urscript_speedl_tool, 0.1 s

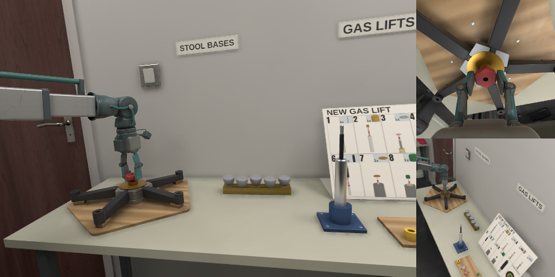R -277 250 819, 0 100 0, 89 0 -45, 45. Base. Camera 343, -1 17 98, 100 7 0

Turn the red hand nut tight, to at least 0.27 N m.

speedl(in_tool([0.000, 0.000, 0.000, 0.00, 0.00, 0.00]), a=5)
rq_move(159)
set_base([0.000, 0.000, 0.00])
